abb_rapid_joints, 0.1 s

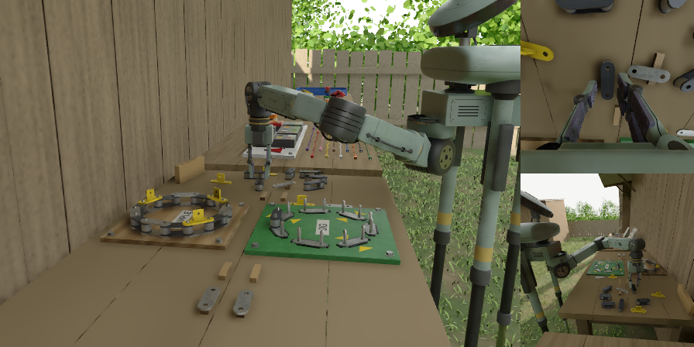R joints -39 109 82 98 70 95 35, 712 -110 53, 0 0 -100, -100 10 0, 34. Torso joints 576. Base. Camera 705 1310 412, 0 -97 -25, -100 0 0
MoveAbsJ [-39.1,109.4,82.4,98.0,69.6,94.7,34.6], vmax, fine, tool0;
g_MoveTo 33.8;
Set_torso [576.1];
Set_base [0.0,0.0,0.0];

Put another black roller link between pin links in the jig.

MoveAbsJ [-39.1,109.2,82.6,98.2,69.8,94.5,34.6], vmax, fine, tool0;
Set_base [-0.1,0.2,0.0];
